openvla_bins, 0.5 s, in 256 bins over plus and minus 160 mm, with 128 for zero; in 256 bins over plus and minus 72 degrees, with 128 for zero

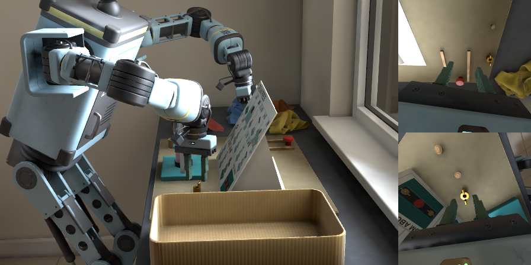R -7 126 1683, 3 96 28, -92 -8 38, 37. L 182 -55 2097, 20 95 25, 22 -29 93, 51. Base. Camera 654, -3 -96 -28

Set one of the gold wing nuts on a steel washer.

128 144 133 128 130 128 85 128 128 128 128 128 128 119 128 128 128
